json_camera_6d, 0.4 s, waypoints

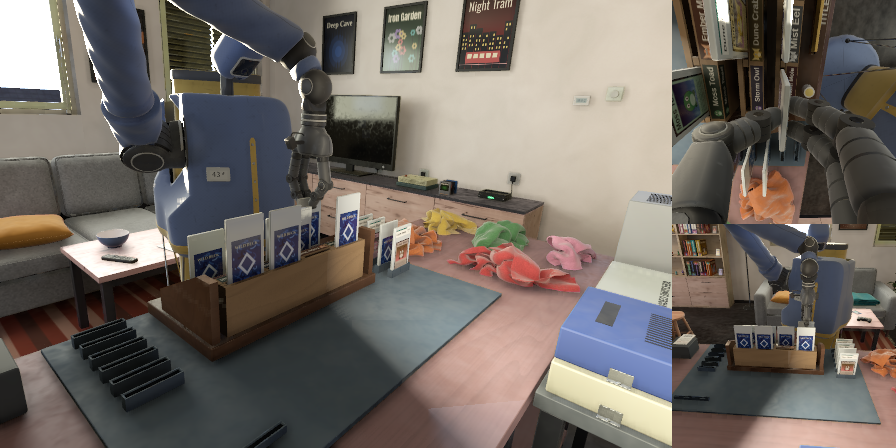R -66 -62 991, -7 95 30, -74 -25 62, 1, tips 0 -12 176, 15 12 178, -15 11 178. Base. Camera 436, 4 -96 -28
{"arm": {"position": [-0.066, -0.062, 0.991], "rotation": [-0.666, 0.182, -0.723, -0.742, -0.254, 0.620], "gripper": 0.001, "thumb": [0.000, -0.012, 0.176], "index": [0.015, 0.012, 0.178], "middle": [-0.015, 0.011, 0.178]}, "base": [0.000, 0.000, 0.000]}

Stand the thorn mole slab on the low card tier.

{"arm": {"position": [-0.068, -0.052, 0.992], "rotation": [-0.656, 0.198, -0.728, -0.751, -0.265, 0.605], "gripper": 0.000, "thumb": [0.000, 0.004, 0.168], "index": [0.015, 0.000, 0.173], "middle": [-0.015, -0.001, 0.173]}, "base": [0.000, 0.000, 0.000]}
